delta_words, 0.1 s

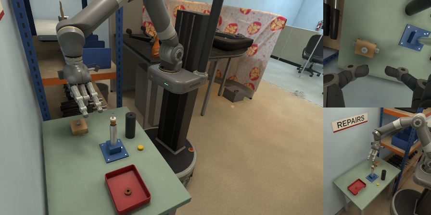R -306 451 707, 1 100 -1, 69 -1 -72, 33, tips 0 -30 158, 30 125 157, 0 27 160, -30 124 157. Camera 639, 6 53 85, 99 -12 0

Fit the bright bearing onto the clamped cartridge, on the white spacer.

R left 19 down 42 away 22 tipaway 0 open 1t500500500i500500500m500500500r500500500
